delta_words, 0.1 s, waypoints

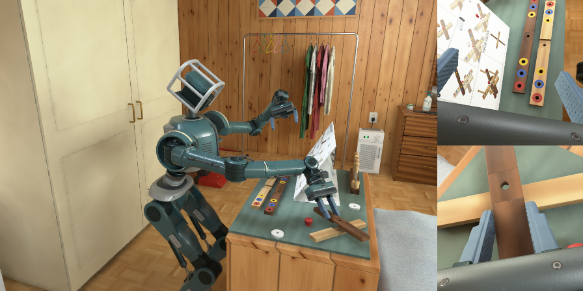R 416 639 1109, 30 69 -66, -91 -2 -42, 35. L 327 427 1640, -5 54 -84, -89 36 28, 110. Base. Camera 1544, 0 31 95, 100 1 0

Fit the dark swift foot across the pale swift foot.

R right 1 down 4 tipaway 2 tipleft 3 close 35 L right 0
